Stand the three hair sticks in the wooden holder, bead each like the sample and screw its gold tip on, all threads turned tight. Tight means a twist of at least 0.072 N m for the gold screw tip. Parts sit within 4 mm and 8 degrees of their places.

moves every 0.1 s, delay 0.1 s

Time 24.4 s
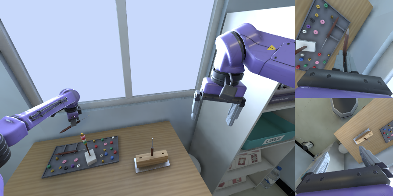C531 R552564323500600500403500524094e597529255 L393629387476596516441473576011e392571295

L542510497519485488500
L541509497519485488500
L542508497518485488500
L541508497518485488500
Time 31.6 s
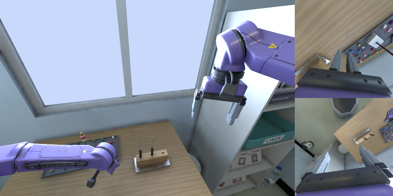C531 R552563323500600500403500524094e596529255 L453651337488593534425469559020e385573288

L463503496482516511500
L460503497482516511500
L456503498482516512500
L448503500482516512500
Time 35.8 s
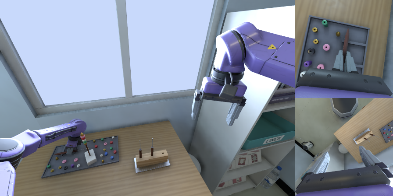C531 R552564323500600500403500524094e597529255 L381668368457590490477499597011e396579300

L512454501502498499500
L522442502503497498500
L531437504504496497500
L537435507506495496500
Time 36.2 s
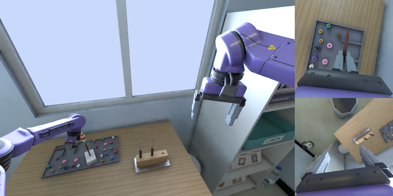C531 R552564323500600500403500524094e597529255 L385655369459591492475497597011e392574296

L540434511507493495500e500480496
L541435516509492494500e505480501
L541436521510491493500
L541438526511491493500
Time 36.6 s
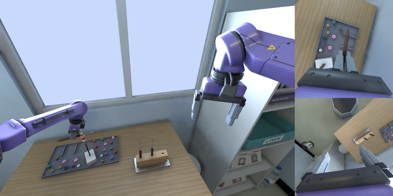C531 R552564323500600500403500524094e597529255 L397634373464593497468491594011e393567296

L541440531512490492500
L540443537514489491500
L540446542515488490500
L540450546517487489500e533485519
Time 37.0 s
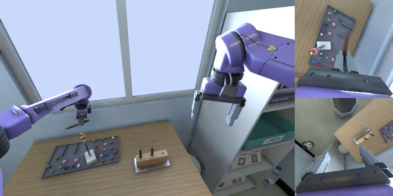C531 R552564323500600500403500524094e597529255 L410615383472596506456482588011e400560300

L541454546518486489500e534488519
L544461542519485489500e530491515
L547468534519485488500
L550477524519485488500
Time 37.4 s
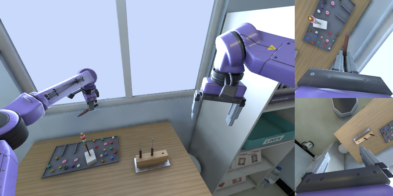C531 R552564323500600500403500524094e597529255 L423601397481596520441472576011e410556305

L553484515519485488500
L556493504519485488500
L560501495519485488500e490493492
L563509485519485488500e488495491
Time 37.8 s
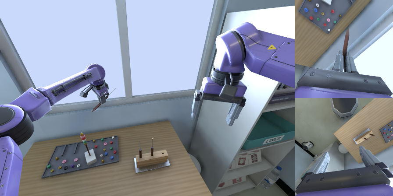C531 R552564323500600500403500524094e597529255 L439596402488592538425467558011e411553304

L564516477518486488500e489496492
L564520471517486488500e494495494
L564523468517487488500e502493498
L564524466516487488500e510492502
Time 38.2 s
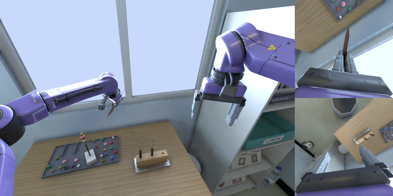C531 R552564323500600500403500524094e597529255 L459601395492584554414467538011e409551302

L564525465516487488500e519491506
L563525465516486489500e528490509
L562525465517486489500e539491513
L562525465517486489500e547492514
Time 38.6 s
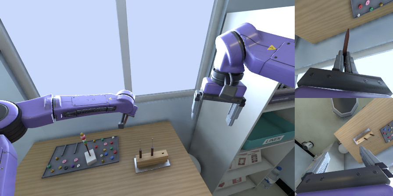C531 R552564323500600500403500524094e597529255 L479609384492574567406472519011e416548305

L562525465517487488500e556494515
L562525465517487488500e565497514
L562525464516487488500e572502512
L562524464516486489500e579507508
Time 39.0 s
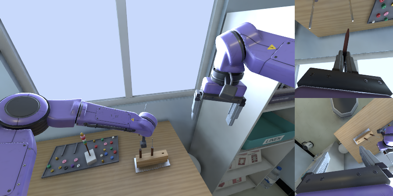C531 R552564323500600500403500524094e597529255 L501618372488559580401483498011e435547309

L561525464516487489500e583513503
L556528467515488490500e580518498
L548531471513490491500e572524495
L533530480509493493500e552523495
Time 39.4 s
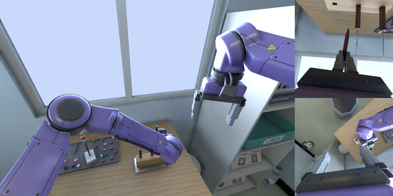C531 R552564323500600500403500524094e597529255 L517625363483548586401494484011e460552310

L518525488506496496500e532520497
L507517495
hold
hold
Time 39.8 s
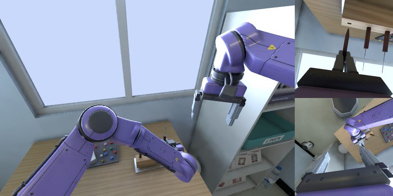C531 R552564323500600500403500524094e597529255 L524633359481543588402499479011e469557309

hold
hold
L499504500499500499500
L498507500
L498511501
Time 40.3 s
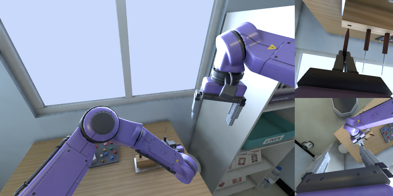C531 R552564323500600500403500524094e597529255 L524634359481544588402500479011e468557309

L498512500
L499513500
L500514500
L500516500
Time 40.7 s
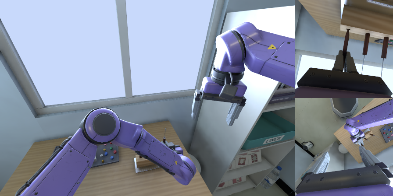C531 R552564323500600500403500524094e597529255 L523637359481544588402500479011e470559309

L500517500
L500520500e505514502
L500521499e505515502
L500522499e505517502
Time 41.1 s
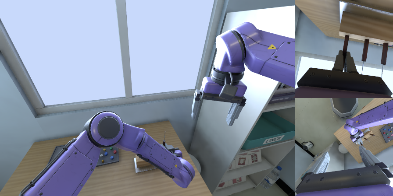C531 R552564323500600500403500524094e597529255 L523643359481544588402500479011e471563310

L500521499e506516501
L500517499e504513501
L500512499
hold
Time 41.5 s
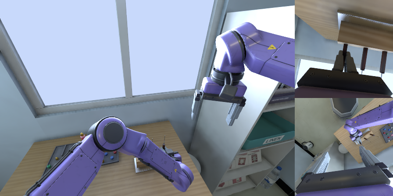C531 R552564323500600500403500524094e597529255 L523649359481544588402500479011e473568310

hold
L500502499499500500500
hold
hold
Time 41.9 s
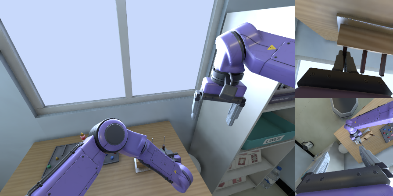C531 R552564323500600500403500524094e597529255 L523651359481544588402500479011e473568310

L500500499
hold
L500500499500500500515
hold
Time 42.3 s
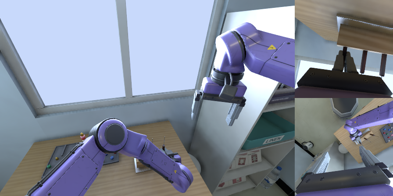C531 R552564323500600500403500524094e597529255 L523651359481544588402500479011e473568310

hold
hold
L501499497
L502497491
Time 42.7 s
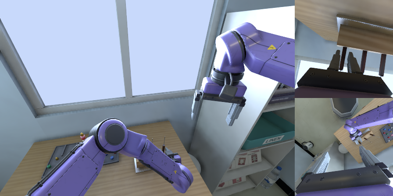C531 R552564323500600500403500524094e597529255 L523651359481544588402500479026e473568310

L501494481499500500500e499493499
L497491467496501500500e479507510
L483490465492503500500e452517520
L463492471486505501500e426512524
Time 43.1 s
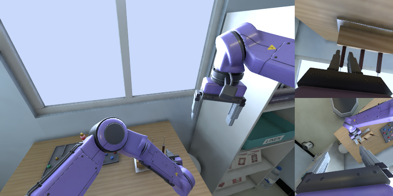C531 R552564323500600500403500524094e596529255 L523649352482546587402499480026e468569312

L448494481481507501497e416499518
L442497485478509501500e414489509
L444500485477509501500e416487501
L448502485476510501500e418491494
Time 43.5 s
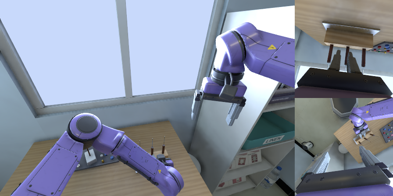C531 R552564323500600500403500524094e597529255 L509647345488562577401495488023e443568316

L453503486476510501500
L456504486475510501500
L459504487475509501500
L461505487475509501500
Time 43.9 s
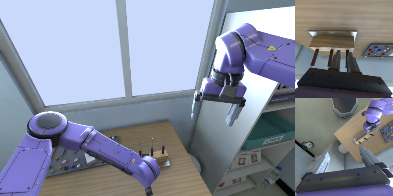C531 R552564323500600500403500524094e597529255 L493649340494580559400493500023e419566312

L460505491476509500500e443506474
L457506496476510500500e447510472
L451508505476510500500e452513471
L445509515477509501500e458513472
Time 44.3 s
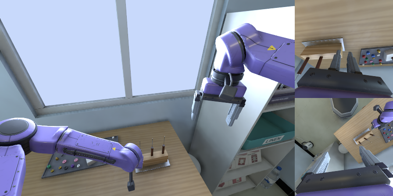C531 R552564323500600500403499524094e597529255 L481650338499593536401494512023e402568304

L441511525479508501500
L440511534482507501500
L441512541485506501500
L443512546489505501500
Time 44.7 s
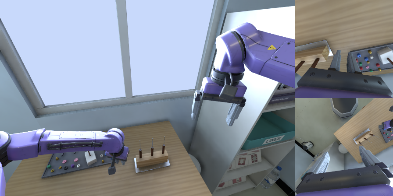C531 R552564323500600500403500524094e597529255 L463653346501599514402497522023e393572297

L446512549491504501500e501509502
L447511551493503501500e506511507
L450511550494503500500
L453512548495502500500
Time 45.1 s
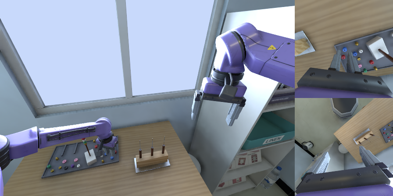C531 R552564323500600500403500524094e597529255 L445657361500600504403499526023e395575299

L463514539497502500500
L475516526
L487515514500501501500
hold
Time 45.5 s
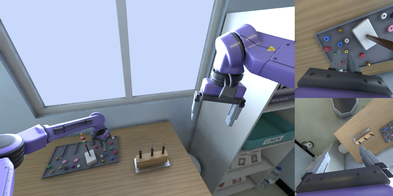C531 R552565323500600500403500524094e597529255 L434662373501600499404501528023e399578302

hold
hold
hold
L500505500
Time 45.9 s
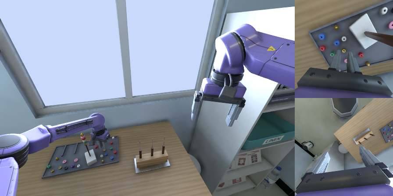C531 R552564323500600500403500524094e597529255 L433664374500600500404500528023e399579303

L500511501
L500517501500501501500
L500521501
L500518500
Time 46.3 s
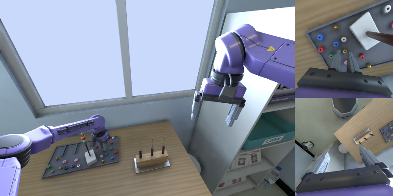C531 R552564323500600500403500524094e597529255 L433668374500600500404500529023e401580304

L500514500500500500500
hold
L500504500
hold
